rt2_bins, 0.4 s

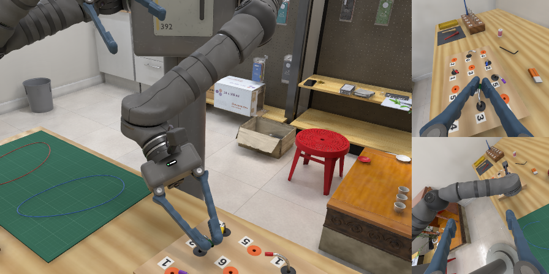R 417 -84 372, 39 70 -60, 60 -69 -41, 124. L 772 72 103, 64 49 -60, 43 -87 -24, 5. Camera 1211 54 516, -89 2 -45, 1 100 2

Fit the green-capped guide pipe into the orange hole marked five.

0 128 128 128 128 128 128 0 129 131 149 128 128 103 254
